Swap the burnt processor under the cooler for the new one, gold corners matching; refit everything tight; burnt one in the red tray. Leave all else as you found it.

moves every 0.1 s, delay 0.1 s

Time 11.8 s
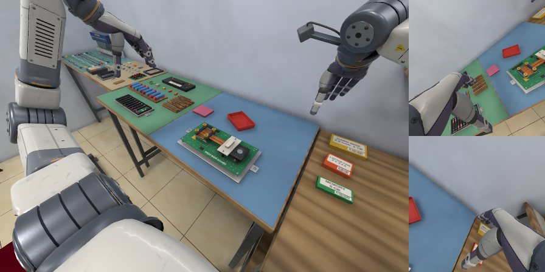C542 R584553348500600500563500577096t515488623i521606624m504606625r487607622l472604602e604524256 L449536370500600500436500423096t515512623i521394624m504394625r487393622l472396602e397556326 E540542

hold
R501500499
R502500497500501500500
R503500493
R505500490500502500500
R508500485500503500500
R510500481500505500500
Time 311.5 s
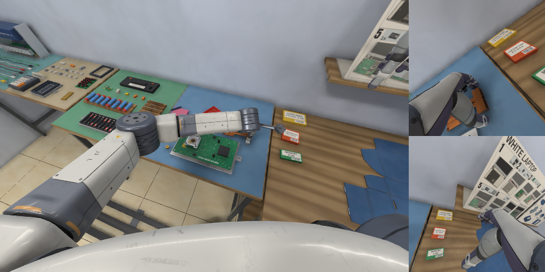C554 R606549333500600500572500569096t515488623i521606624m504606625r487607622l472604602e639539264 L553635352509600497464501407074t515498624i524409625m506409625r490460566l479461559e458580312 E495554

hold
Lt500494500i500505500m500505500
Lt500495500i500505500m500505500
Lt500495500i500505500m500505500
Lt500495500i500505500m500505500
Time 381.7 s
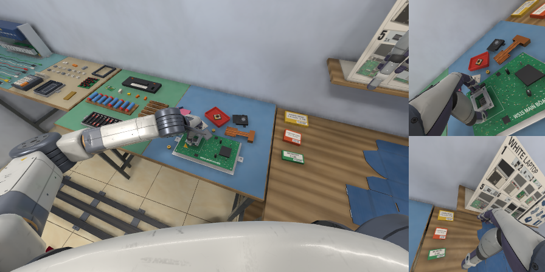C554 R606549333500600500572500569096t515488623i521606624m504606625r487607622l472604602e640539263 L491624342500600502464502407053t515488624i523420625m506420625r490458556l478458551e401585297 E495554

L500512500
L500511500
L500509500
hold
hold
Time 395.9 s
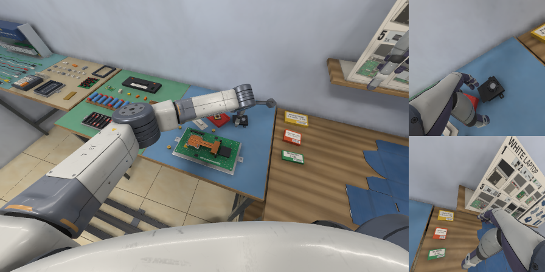C554 R606549333500600500573500569096t515488623i521606624m504606625r487607622l472604602e640539263 L540627373500600500489500401073t515498624i524409625m506409625r490459566l478460560e461573313 E495554

L513504513
L506501506501499500500
hold
hold
hold
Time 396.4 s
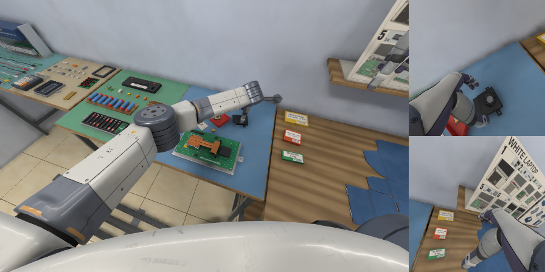C554 R606549333500600500572500569096t515488623i521606624m504606625r487607622l472604602e639539263 L546628379500600500493500400073t515498624i524409625m506409625r490459566l478460560e473572310 E495554

hold
R500503500 L500503500
R500509500e500509500 L500509500e500508500
R500516500e500517500 L500517500e500516500
R500520500e500521501 L500521500e500521500
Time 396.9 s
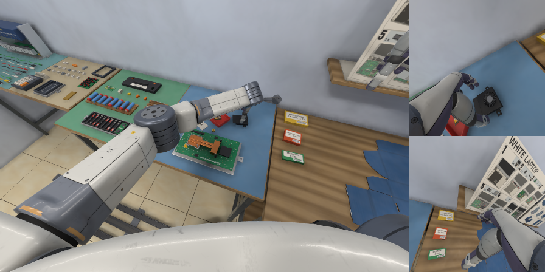C554 R606550333500600500573500569096t515488623i521606624m504606625r487607622l472604602e640539263 L546629379500600501493501400073t515498624i524409625m506409625r490459566l478460560e473572311 E495554

R500517501e500518501 L500517501e500518500
R500510500 L500510500e500511501
hold
hold
R500500500
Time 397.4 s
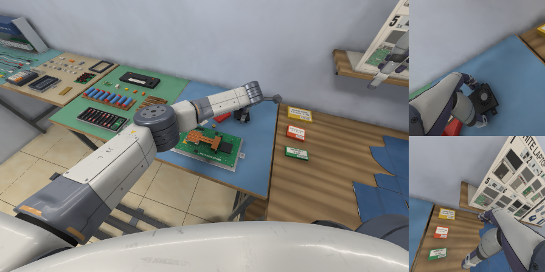C554 R606549333500600500572500569096t515488623i521606624m504606625r487607622l472604602e639539264 L546628379500600500493500400073t515498624i524409625m506409625r490459566l478460560e473572311 E495554

hold
hold
L500501500
L500502500499500500500t500495500i500506500m500505500
hold
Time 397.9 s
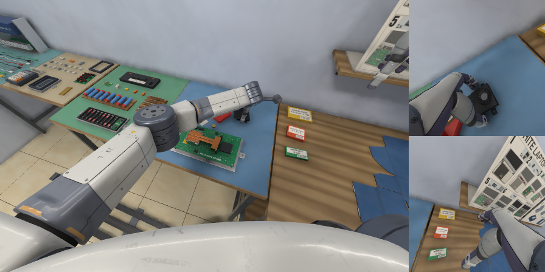C554 R606549333500600500572500569096t515488623i521606624m504606625r487607622l472604602e639539264 L546629379500600500493500400073t515498624i524409625m506409625r490459566l478460560e473572311 E495554

Lt500495500i500506500m500505500
Lt500496500i500505500m500505500
Lt500496500i500505500m500505500
Lt500496500i500505500m500505500
Lt500501500i500501500m500505500
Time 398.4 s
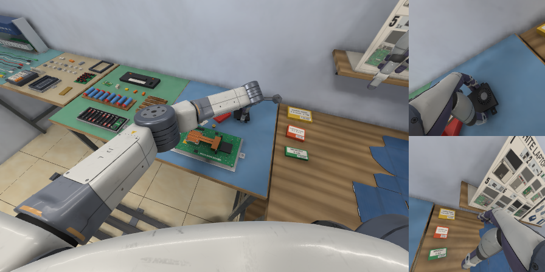C554 R606549333500600500572500569096t515488623i521606624m504606625r487607622l472604602e640539264 L546629379500600500493500400058t515491624i524418625m506417625r490459566l478460560e473572310 E495554

Lt500501500m500505500
Lt500494500i500503500m500502500
Lt501477497i499510499m500507498r500500498l501500498
Lt502464493i499516498m500514497r500500497
Lt503462491i498519497m500517496r500500497l501500497
L500500500t503462490i498522496m500520495r500500497
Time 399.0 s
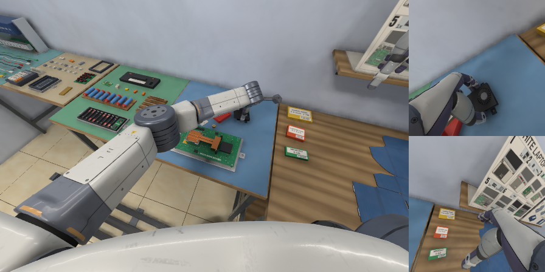C554 R606549333500600500572500569096t515488623i521606624m504606625r487607622l472604602e640539264 L546629379500600500493500400054t515489624i524419625m506419625r490459564l479460558e473572310 E495554

L500497500r500500497l500500498
L500494500r500500497l500500498
L500488500r500500497l500500498
L500485500
L500486500t504462490r500499497l500499498
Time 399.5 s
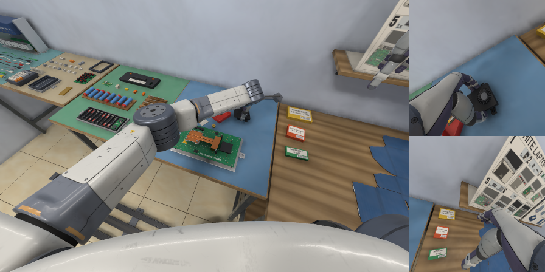C554 R606549333500600500572500569096t515488623i521606624m504606625r487607622l472604602e639539264 L546627379500600500493500400053t515488624i524420625m507419625r490460560l479460554e473571311 E495554

L500490500
hold
Lm499519495r499499499l500499498
hold
hold
R500498500 L501497500r500499499
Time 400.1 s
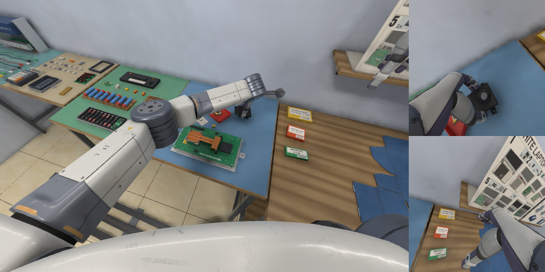C554 R606549333500600500572500569096t515488623i521606624m504606625r487607622l472604602e639539264 L546622379500600500493500400053t515488624i524420625m506420625r490458557l478459551e472569311 E495554

R500491500e500490499 L500491500e499491500
R500483500e500482499 L500483500e499483500
R500479500e500478499 L500479500e499478500
R500483499e500482499 L500482499e500481500
R500490500e500489499 Le500489500
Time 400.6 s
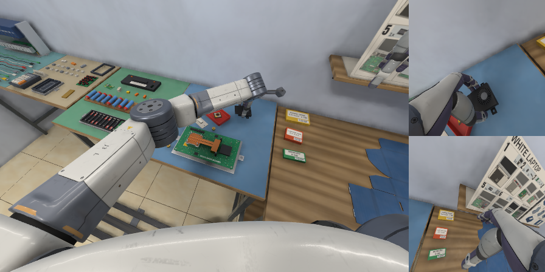C554 R606548333500600500572500569096t515488623i521606624m504606625r487607622l472604602e640539264 L546621379500600500493500400053t515488624i524420625m506420625r490457556l478459551e472569312 E495554

L500497500
hold
R500500500
hold
L500500500
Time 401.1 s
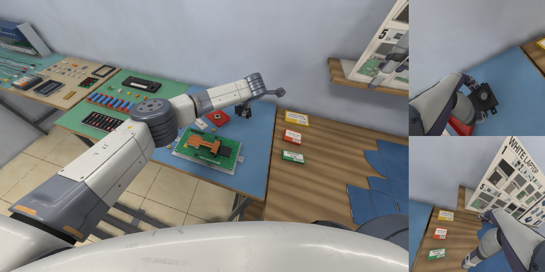C554 R606549333500600500572500569096t515488623i521606624m504606625r487607622l472604602e639538263 L546622379500600500493500400053t515488624i524420625m506420625r490457556l478459551e472568312 E495554

L499500497
L495500490500502499500
L488499478500504499500
L479498462500506500500
L473498449500508500500
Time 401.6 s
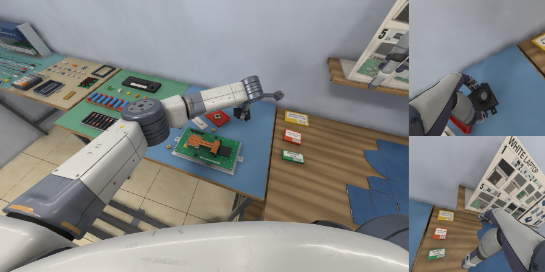C554 R606549333500600500572500569096t515488623i521606624m504606625r487607622l472604602e639538263 L543622373500600500489500401053t515488624i524420625m506420625r490457556l478459551e466570313 E495554

L469498441500510500500e444507504
L468498439500510500500
L468498437500511500500
L469501440499510500500
L473504449499509500500e465506494
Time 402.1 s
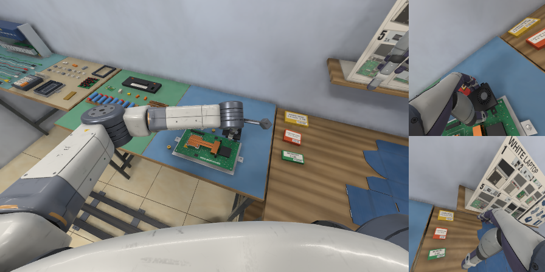C554 R606549333500600500573500569096t515488623i521606624m504606625r487607622l472604602e640539263 L529621344501600501473502404053t515488624i524420625m506420625r490457556l478459551e440575314 E495554

L480509461499507500500e475505494
L489512478
L496511491
L499507498t502462490
hold
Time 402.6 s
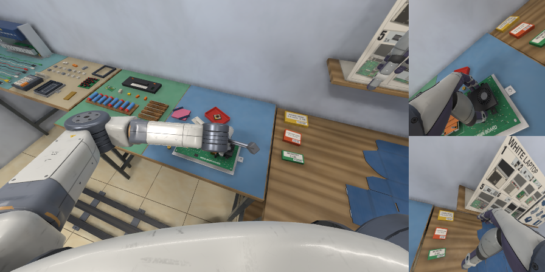C554 R606549333500600500573500569096t515488623i521606624m504606625r487607622l472604602e640539263 L522625331501600501466501406053t515488624i524420625m506420625r490457556l478459551e428578311 E495554

L500500500
hold
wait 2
L500500500499500500500
L500502500
L500505500499499500500
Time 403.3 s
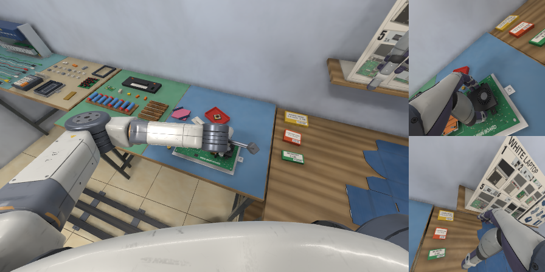C554 R606549333500600500573500569096t515488623i521606624m504606625r487607622l472604602e640539263 L521626330501600500466500406053t515488624i524420625m506419625r490457556l478459551e428579311 E495554

L500507500
L500508500
hold
L500503500
hold
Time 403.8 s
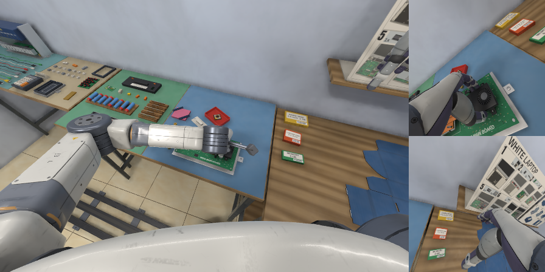C554 R606549333500600500572500569096t515488623i521606624m504606625r487607622l472604602e640539263 L521629330501600499467500406053t514488624i524420625m506419625r490457556l478459551e429580311 E495554

hold
hold
L500504500
L500509500
L500515500
L500521499
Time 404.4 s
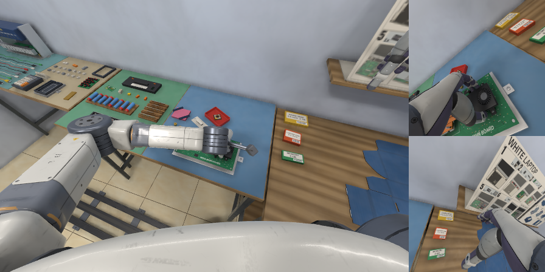C554 R606549333500600500572500569096t515488623i521606624m504606625r487607622l472604602e640539263 L522630331502600500467500406053t514489624i523420625m506420625r490457556l478459551e429581311 E495554

L499525499
L499527499
L499524499
L498522499
L498516499e499503499
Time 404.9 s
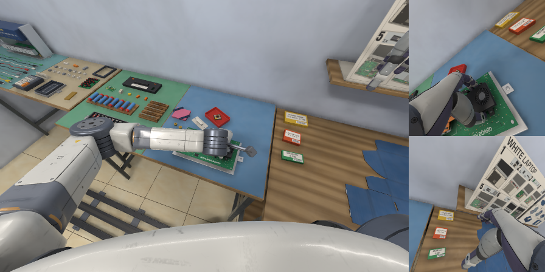C554 R606549334500600500573500569096t515488623i521606624m504606625r487607622l472604602e640539264 L522632332502600500467501406053t513490624i523422625m506421624r490457556l478459551e429583311 E495554

L498510499e499499501
L499503499
L499498499
L499498499
hold
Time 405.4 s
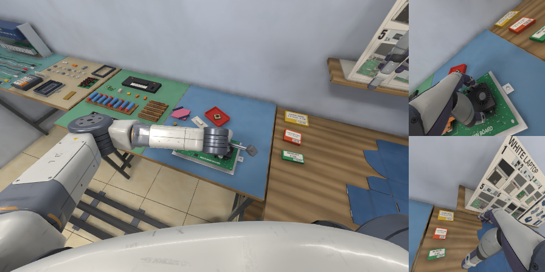C554 R606549333500600500572500569096t515488623i521606624m504606625r487607622l472604602e639538263 L522630331501600499467500406053t513490624i523421625m506421624r490457556l478459551e429581311 E495554

hold
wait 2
L500498499
L500496499
hold
L500498500
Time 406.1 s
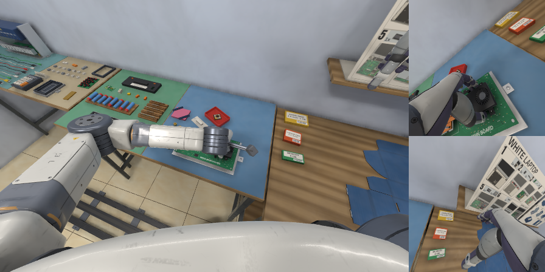C554 R606549333500600500572500569096t515488623i521606624m504606625r487607622l472604602e639538263 L522630330501600499467500406053t513489624i524421625m506420625r490457556l478459551e429580311 E495554

hold
hold
L500501500
L500503500
hold
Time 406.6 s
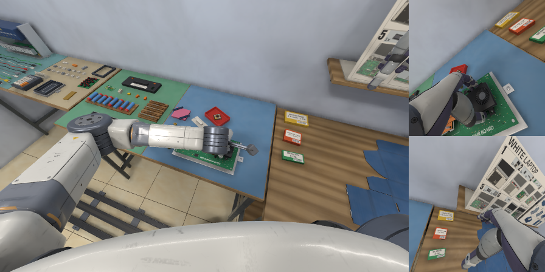C554 R606549333500600500572500569096t515488623i521606624m504606625r487607622l472604602e640538263 L522629330501600499467500406053t513489624i524421625m506420625r490457556l478459551e429580311 E495554

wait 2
Lt503470495i499515498m500514497
Lt501490499i500505499m500505499
Lt500501500i500499500m500499500
Lt500503500i500497500m500497500
Lt500504500i500495500m500495500
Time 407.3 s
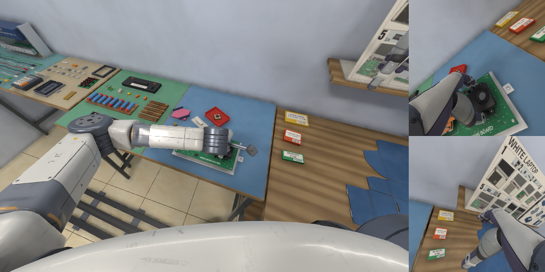C554 R606549333500600500572500569096t515488623i521606624m504606625r487607622l472604602e640538263 L522630330501600499467500406056t514491624i524420625m506419625r490457556l478459551e429581311 E495554

Lt501511500i500487500m500487500r500500503l500501504
Lt501507500i500491500m500491500r500501504l500501503
Lt501503500m500496500r500502507l501502505
Lt501498500r500501504l500500503
L500498500r500499503l500500503
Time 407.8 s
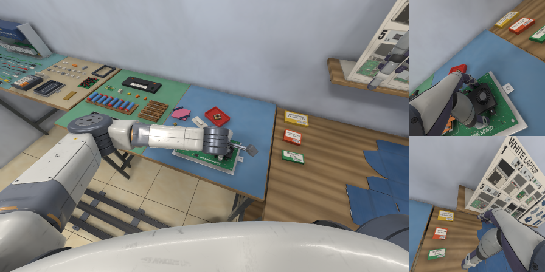C554 R606549333500600500572500569096t515488623i521606624m504606625r487607622l472604602e640538263 L522630330501600499467500406076t514500624i524408625m506408625r490459561l478460555e429581311 E495554

L500495500r500500502l500500502
L500490500r500500502
L500487500l501500501
L500488500r500501501l501500501
L500491500t500492500i500506500m500506500r500501501l501501502
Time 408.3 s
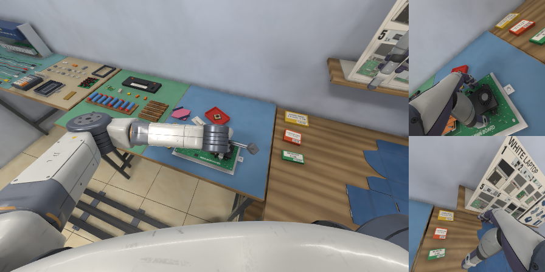C554 R606549333500600500572500569096t515488623i521606624m504606625r487607622l472604602e640538263 L522627330501600499467500406075t515498624i524408625m506408625r490459565l478460558e429579311 E495554

L502496499t500486500i500513500m500512500r500501501
L504498498t500486500i500512500m500512500
L508500496500500501500t500488500i500512500m500512500
L510500495501500501500t500498500i500501500m500501500
L509500496t501487498i499507499m500506499r500500498l500499498
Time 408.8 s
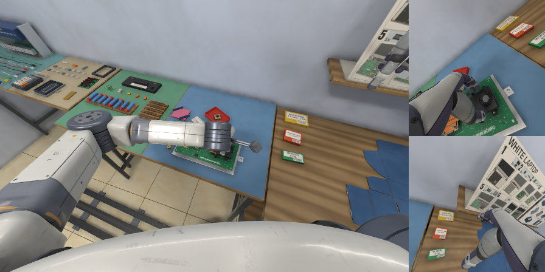C554 R606549333500600500572500569096t515488623i521606624m504606625r487607622l472604602e640538263 L523624330501600499467500406045t515483624i524423625m506422625r490460566l479461560e430578312 E495554

L506501497t500498500i500505500m500505500r499500500l500499500
L503501499500500501500t500498500m500504500r500500501
L501500499t500496500i500502500m500502500r500500501
Lt501480495i499509498m500508497r500500497l500500498
Lt500496500i500503500m500503500r500500499l500501500
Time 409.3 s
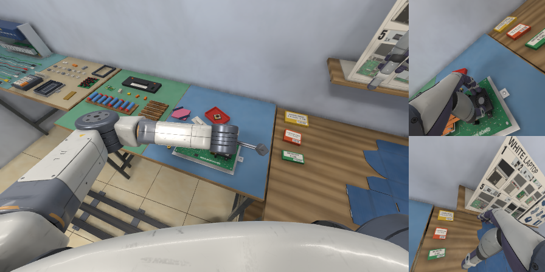C554 R606549333500600500572500569096t515488623i521606624m504606625r487607622l472604602e640538263 L526625328499600500467500406033t515476624i524429625m506428625r490460566l479460560e434579312 E495554

Lt499508502i500497501m500498502r500500501
Lm500496502
hold
L500501500
L500504500
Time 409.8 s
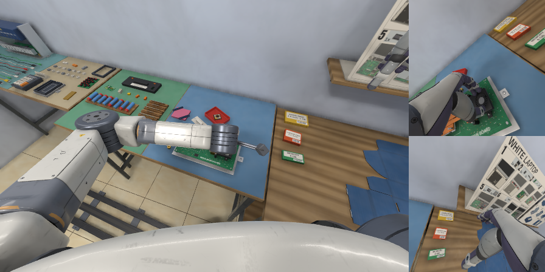C554 R606549333500600500572500569096t515488623i521606624m504606625r487607622l472604602e640538263 L526624328499600500467500406033t515477625i523429626m506429625r490460566l478461560e434579312 E495554

L500508500e499502499
L500512500e499503499
L499516500e499505498
L499520500m500499500
L499523500t501499500i501499500
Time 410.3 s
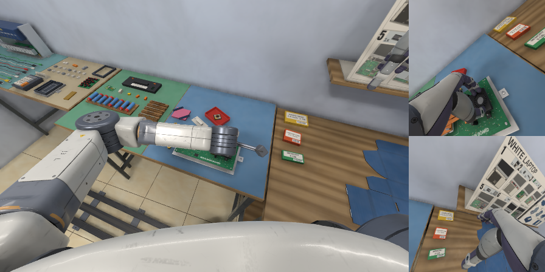C554 R606549333500600500573500569096t515488623i521606624m504606625r487607622l472604602e640538264 L526626329500600501467501406034t514478624i523429625m506429625r490460566l478461560e434579313 E495554

hold
L499522501
L499516501t502494500i500503500m500502500r500500499
L499509500t503483497i500508499m500507498r500500497l501499498
L499502500t504472492i499513497m499513496
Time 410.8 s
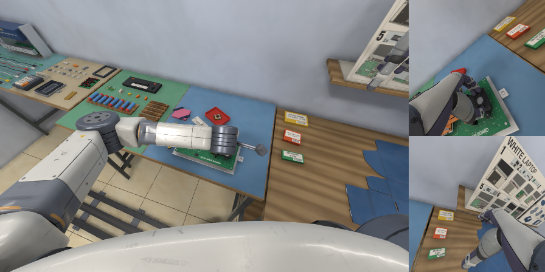C554 R606549334500600500573500569096t515488623i521606624m504606625r487607622l472604602e640539264 L526626329500600500467500406034t514478624i523429625m506429625r490460566l478461560e434579313 E495554

L499497500i499514497r500500497l501499497
L499495499t499515503i501496501m500492502r500500502l500500502
Lm501488504r500500502l500500502
Li501490502r500500502
Lr500500501l500500501
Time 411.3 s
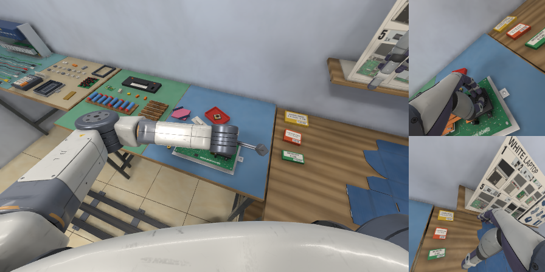C554 R606549333500600500572500569096t515488623i521606624m504606625r487607622l472604602e640538263 L526625328499600500467500406024t516471623i524432625m506431624r490460565l479461559e434579312 E495554

hold
R500500500 Lt500507500i500493500m500493500
L498500501t500519500i500481500m500481500
L495500502t500518500i500482500m500482500
L492500504500501500500t500512500
